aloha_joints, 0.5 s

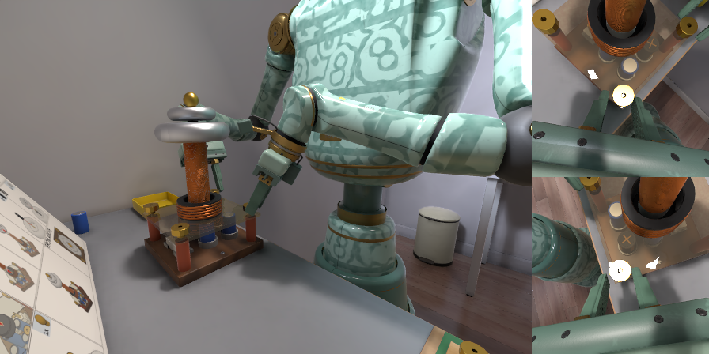R joints 1 31 -9 115 93 -112 -27, 339 -214 879, 2 47 -88, 100 -4 1, 34. L joints 28 17 -69 115 48 -95 50, 324 -42 880, 28 -38 -88, -81 -59 -1, 34. Torso joints 406. Base. Camera 589 339 1046, -59 -77 -23, -79 61 -2
[0.490, 0.301, -1.198, 2.000, 0.834, -1.659, 0.869, 0.31, 0.025, 0.545, -0.165, 2.014, 1.628, -1.958, -0.463, 0.31, 0.406, 0.000, 0.000, 0.000]

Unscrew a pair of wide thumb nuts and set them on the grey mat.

[0.485, 0.274, -1.207, 1.989, 0.822, -1.676, 0.884, 0.31, 0.058, 0.529, -0.181, 1.990, 1.630, -1.973, -0.456, 0.30, 0.406, 0.000, 0.000, 0.000]
